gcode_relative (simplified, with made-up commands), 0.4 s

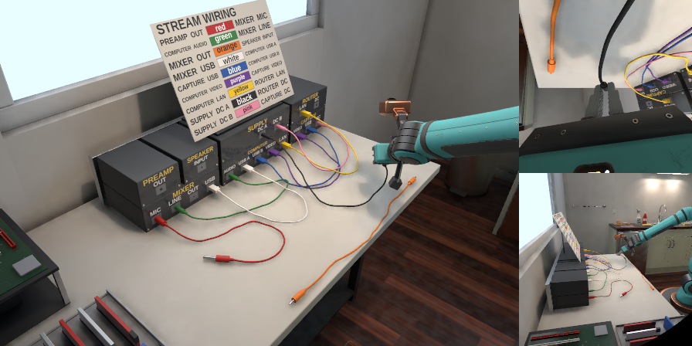R 599 -308 67, 50 -54 -67, 73 68 0, 11. Camera 201 656 677, 56 -62 -56, -74 -67 0

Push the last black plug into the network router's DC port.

G91 G1 X45.1 Y-20.7 Z27.8 A2.6 B2.3 C7.9 S0.0
